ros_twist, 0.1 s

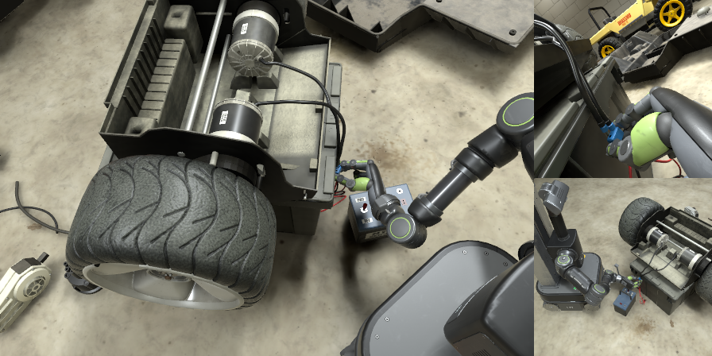R 492 -81 235, 87 43 -26, 43 -90 -4, 13, tips 16 29 113, 27 59 112, 7 57 114, -12 48 55, -26 46 51. Camera 172 295 1119, 42 -23 -88, -63 -77 -10

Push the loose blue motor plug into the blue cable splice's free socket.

twist: {linear: {x: 0.000, y: 0.000, z: 0.000}, angular: {x: 0.00, y: 0.00, z: 0.00}}
gripper: {position: 0.000}
thumb: {thumb_x: 0.000, thumb_y: 0.000, thumb_z: 0.000}
index: {index_x: 0.000, index_y: 0.000, index_z: 0.000}
middle: {middle_x: 0.005, middle_y: 0.020, middle_z: 0.012}
ring: {ring_x: 0.000, ring_y: 0.000, ring_z: 0.000}
little: {little_x: 0.000, little_y: 0.000, little_z: 0.000}
